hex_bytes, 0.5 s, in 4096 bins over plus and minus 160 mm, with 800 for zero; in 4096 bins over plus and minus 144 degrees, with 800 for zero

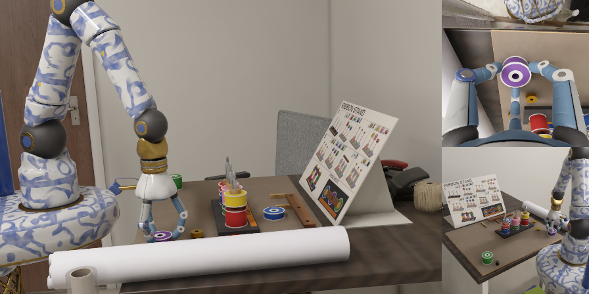R -161 408 1057, 0 100 0, 44 0 90, 52, tips 0 -33 147, 29 17 147, -30 17 147. Base. Camera 449, -1 20 98, 100 5 0

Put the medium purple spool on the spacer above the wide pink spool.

7F482C7A1800800800C238008617DE7867BA7C887F7B57C9800800800
